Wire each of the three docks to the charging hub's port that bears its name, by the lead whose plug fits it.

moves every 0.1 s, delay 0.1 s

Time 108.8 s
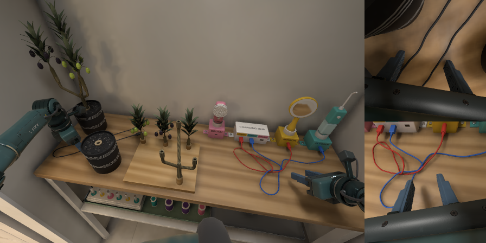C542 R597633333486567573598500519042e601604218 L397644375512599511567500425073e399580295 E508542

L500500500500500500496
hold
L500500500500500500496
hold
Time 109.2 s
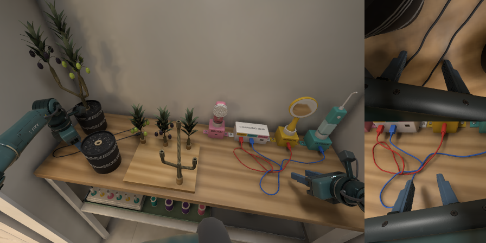C542 R597633333486567573598500519042e601604218 L397644375512599510567500425062e399580295 E508542

L500500500500500500496
hold
L500500500500500500496
hold
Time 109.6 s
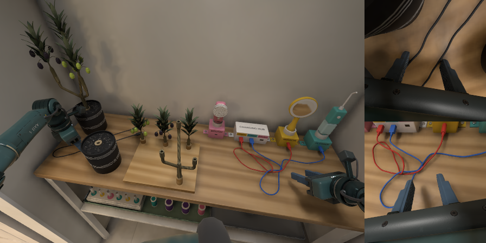C542 R597633333486567573598500519042e601604218 L397644375512599510567500425054e399580295 E508542

L500500500500500500496
hold
L500500500500500500496
hold
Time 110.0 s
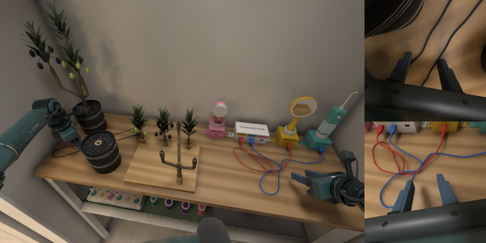C542 R597633333486567573598500519042e601604218 L397644375512599510567500425046e399580295 E508542

L500500500500500500496
hold
L500500500500500500496
hold
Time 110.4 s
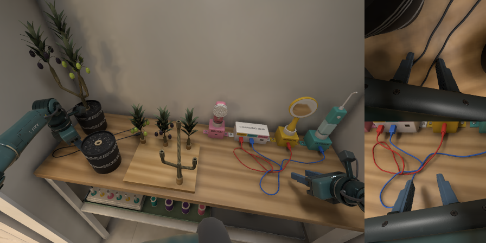C542 R597633333486567573598500519042e601604218 L397644375512599510567500425038e399580295 E508542

L500500500500500500496
hold
L500500500500500500496
hold
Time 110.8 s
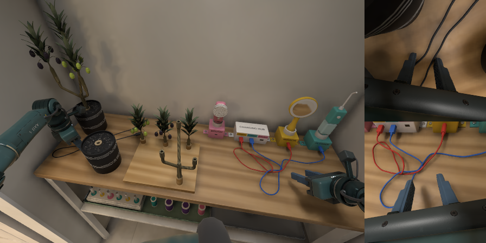C542 R597633333486567573598500519042e601604218 L397644375512599510567500425030e399580295 E508542

L500500500500500500496
hold
L500500500500500500496
hold
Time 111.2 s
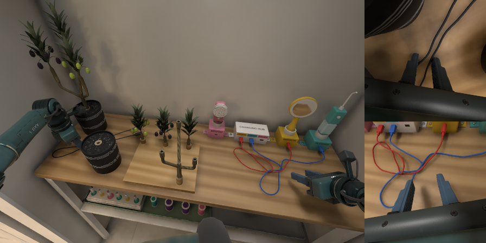C542 R597633333486567573598500519042e601604218 L397644375512599510567500425022e399580295 E508542

L500500500500500500496
hold
L500500500500500500496
hold
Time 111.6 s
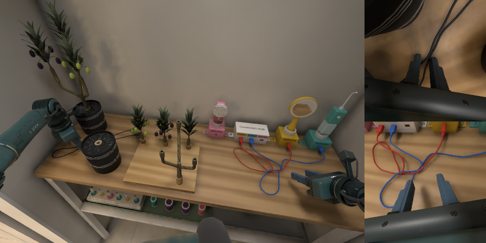C542 R597633333486567573598500519042e601604218 L397644375512599510567500425014e399580295 E508542

L500500500500500500496
hold
L500500500500500500497
hold
